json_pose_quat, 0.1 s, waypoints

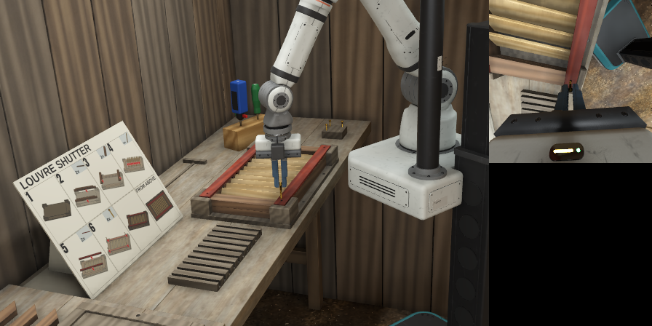R 178 402 110, 0 0 -100, -63 -78 0, 8. Base. Camera -1087 1289 769, 79 -49 -36, -55 -83 -7
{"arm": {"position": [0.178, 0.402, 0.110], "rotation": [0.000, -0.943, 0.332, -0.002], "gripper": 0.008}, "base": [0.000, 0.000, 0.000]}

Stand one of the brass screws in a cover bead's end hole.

{"arm": {"position": [0.178, 0.402, 0.107], "rotation": [0.001, -0.943, 0.333, -0.001], "gripper": 0.000}, "base": [0.001, 0.000, -0.001]}
